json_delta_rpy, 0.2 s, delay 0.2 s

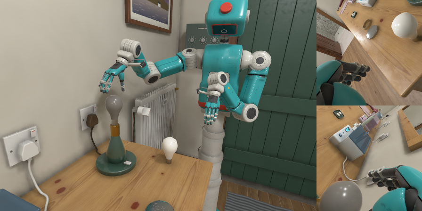R 457 -293 283, 10 -2 -99, 98 -17 10, 63, tips 10 -8 81, 14 69 82, 3 70 83, -8 70 80, -19 69 68. L 254 -8 162, 0 0 -100, -100 0 0, 63, tips 10 8 81, 14 -69 82, 3 -70 83, -8 -70 80, -19 -69 68. Camera 949 75 420, -88 -37 -30, -40 92 3

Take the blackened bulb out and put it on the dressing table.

{"right": {"position": {"x": 1.3, "y": -0.1, "z": -15.5}}}
